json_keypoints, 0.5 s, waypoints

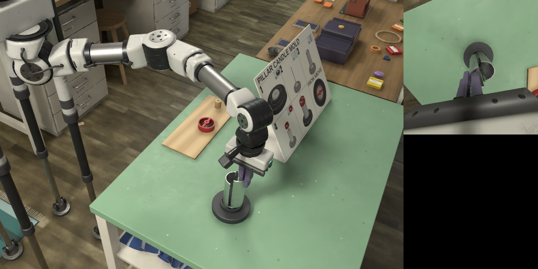R 890 70 137, 0 0 -100, -100 3 0, 5. Camera 1141 -587 935, -37 63 -68, 84 53 3
{"arm": {"points": [889.1, 69.2, 256.7, 902.0, 69.2, 136.7, 877.4, 69.9, 136.6]}}

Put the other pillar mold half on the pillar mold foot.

{"arm": {"points": [884.4, 68.6, 245.2, 894.0, 68.0, 125.1, 874.0, 68.8, 125.2]}}
